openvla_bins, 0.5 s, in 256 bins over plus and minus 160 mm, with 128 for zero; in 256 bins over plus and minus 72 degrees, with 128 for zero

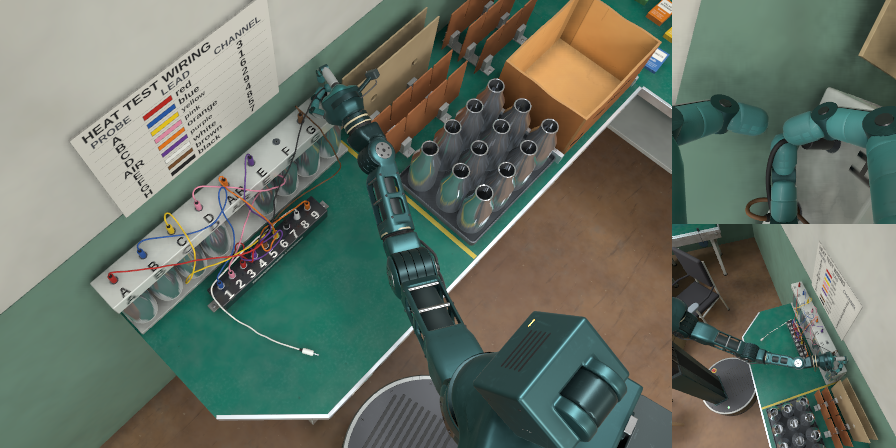R -32 -317 1468, -44 -55 71, 22 70 68, 10, tips 0 -21 137, 8 4 134, -8 5 135. Base. Camera 1505, 1 -39 -92

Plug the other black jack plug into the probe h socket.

128 134 143 128 128 128 7 128 128 128 127 128 128 130 127 127 128 128 128
